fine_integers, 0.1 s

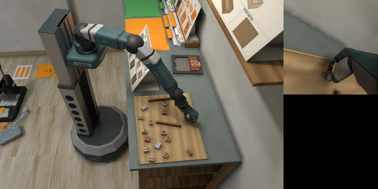R 737 -228 28, 0 -1 -100, 94 -33 1, 14, tips 15 26 124, 15 67 126, 7 44 67. Base. Camera 556 -1000 1172, -10 63 -77, 99 16 0
73721,-22818,2831,25506,18156,-55,1434,1455,2614,12448,1527,6674,12561,659,4421,6677,0,0,0

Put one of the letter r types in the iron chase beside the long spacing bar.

73666,-22852,2738,27908,15736,2111,38,1524,3362,12301,1612,5965,12406,652,4421,6665,-5,0,-4
